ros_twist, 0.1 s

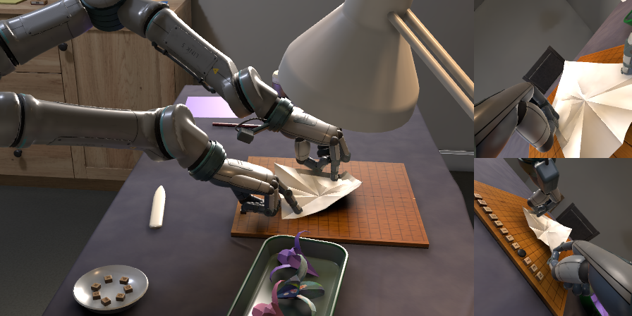R 668 191 745, 22 3 -97, 84 50 21, 0, tips 33 78 94, 29 110 115, 5 29 74, -8 26 69, -19 29 64. L 736 373 762, 35 15 -93, -94 -2 -35, 0, tips 21 -45 80, 18 -49 119, 6 -36 87, -8 -31 78, -19 -32 71. Camera 964 -618 1255, -35 84 -42, 92 39 0

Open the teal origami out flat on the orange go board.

right_twist: {linear: {x: 0.000, y: 0.000, z: 0.000}, angular: {x: 0.00, y: 0.00, z: 0.00}}
right_gripper: {position: 0.000}
right_thumb: {thumb_x: 0.000, thumb_y: 0.000, thumb_z: 0.000}
right_index: {index_x: 0.000, index_y: 0.000, index_z: 0.000}
right_middle: {middle_x: 0.000, middle_y: 0.000, middle_z: 0.000}
right_ring: {ring_x: 0.000, ring_y: 0.000, ring_z: 0.000}
right_little: {little_x: 0.000, little_y: 0.000, little_z: 0.000}
left_twist: {linear: {x: 0.006, y: 0.030, z: -0.001}, angular: {x: 0.00, y: 0.00, z: 0.00}}
left_gripper: {position: 0.000}
left_thumb: {thumb_x: 0.000, thumb_y: 0.000, thumb_z: 0.000}
left_index: {index_x: 0.000, index_y: 0.000, index_z: 0.000}
left_middle: {middle_x: 0.000, middle_y: 0.000, middle_z: 0.000}
left_ring: {ring_x: 0.000, ring_y: 0.000, ring_z: 0.000}
left_little: {little_x: 0.000, little_y: 0.000, little_z: 0.000}
